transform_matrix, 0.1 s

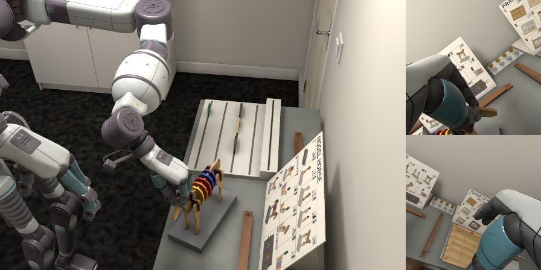R 600 -478 532, 0 0 -100, 100 0 0, 119, tips 21 -14 152, 30 130 154, 6 130 155. L 712 -184 235, 13 0 -99, -99 0 -13, 0, tips 22 -48 153, 25 -69 155, 9 -56 79. Base. Camera 1032 -919 1152, -24 72 -65, 95 30 -2
right matrix: -0.001 1.000 0.005 0.600 1.000 0.001 0.003 -0.478 0.003 0.005 -1.000 0.532; gripper: 0.119; thumb: 0.021 -0.014 0.152; index: 0.030 0.130 0.154; middle: 0.006 0.130 0.155
left matrix: -0.002 -0.991 0.130 0.712 -1.000 0.001 -0.002 -0.184 0.002 -0.130 -0.991 0.235; gripper: 0.000; thumb: 0.022 -0.048 0.153; index: 0.025 -0.069 0.155; middle: 0.009 -0.056 0.079
base: 0.000 0.000 0.000

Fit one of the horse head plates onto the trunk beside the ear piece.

right matrix: -0.001 1.000 0.005 0.600 1.000 0.001 0.003 -0.478 0.003 0.005 -1.000 0.533
left matrix: -0.002 -0.991 0.130 0.712 -1.000 0.001 -0.002 -0.184 0.002 -0.130 -0.991 0.233; thumb: 0.024 -0.063 0.148; index: 0.027 -0.054 0.149; middle: 0.009 -0.055 0.080
